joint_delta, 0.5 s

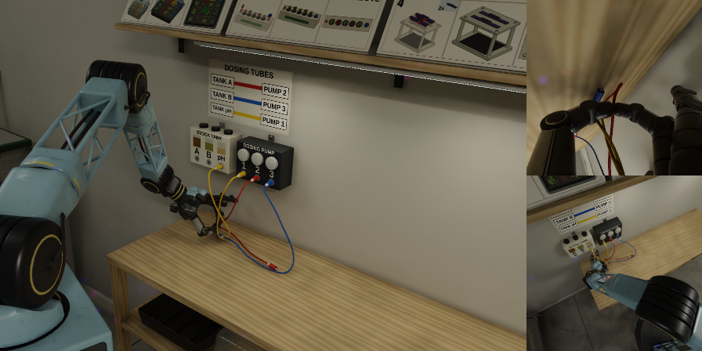R joints -47 65 2 79 -76 47 82, 765 507 865, 68 -27 -68, 70 52 50, 0, tips 0 -13 158, 30 101 173, 0 8 160, -30 101 174. Torso joints 585. Base. Camera -17 -726 1632, 57 73 -37, 80 -60 5

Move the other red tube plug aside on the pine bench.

R472500457520440472623501t500506496i500495502m500491495r500493503 B500500500
